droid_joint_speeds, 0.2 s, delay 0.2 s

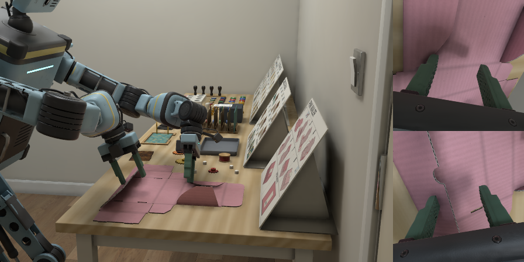R joints 105 22 -101 116 52 -85 9, 445 -44 55, 38 0 -93, 93 0 38, 57. L joints 85 16 -60 66 79 -73 38, 603 31 37, 2 -53 -85, 0 -85 53, 55. Torso joints 413. Base. Camera 830 -1365 533, -14 96 -24, 99 15 0

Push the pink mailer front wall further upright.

[-0.01, 0.00, 0.00, -0.01, -0.01, 0.01, 0.00, 0.49, 0.00, 0.00, 0.00, 0.00, 0.00, 0.00, 0.00, 0.49, 0.000, 0.000, 0.000, 0.00]
